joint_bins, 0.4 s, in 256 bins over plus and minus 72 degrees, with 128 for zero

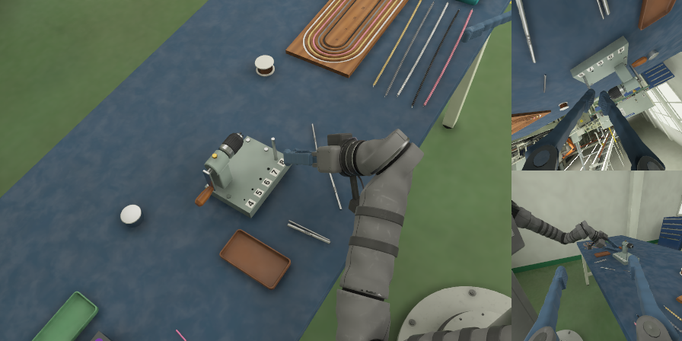R joints -15 28 33 128 -92 97 -90, 355 -243 231, 33 94 -7, 94 -32 9, 124. L joints 46 30 -62 118 40 -107 59, 610 101 119, 81 1 -58, 38 76 53, 9. Camera 280 534 918, 40 -38 -83, -81 -57 -12

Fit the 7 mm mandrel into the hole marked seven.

128 128 128 128 128 128 128 255 143 139 115 131 154 127 67 19
